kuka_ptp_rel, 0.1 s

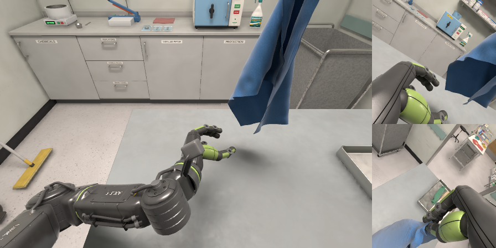R joints 148 -1 -146 32 120 -115 76, 501 -216 1350, 1 1 -100, 27 -96 -1, 0, tips 15 38 125, 26 47 125, 7 49 127, -10 43 56, -22 42 51. L joints 50 17 -73 134 -11 -87 140, 410 -92 1010, 42 -85 -31, -90 -44 0, 45, tips 15 -17 124, 24 -77 125, 7 -77 125, -10 -40 66, -22 -40 59. Torso joints 369. Base. Head 0 42. Camera 106 0 1344, 74 0 -67, 0 -100 0

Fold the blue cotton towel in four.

R: PTP_REL {A1 -0.14, A2 -0.15, A3 -0.05, A4 -0.52, A5 -0.07, A6 -0.17, A7 -0.30}
R: GRIP(0.4)
L: PTP_REL {A1 0.00, A2 -3.56, A3 -0.88, A4 -2.75, A5 -3.00, A6 -2.38, A7 0.87}
L: GRIP(45.4)
SET_torso({t1 -0.8})
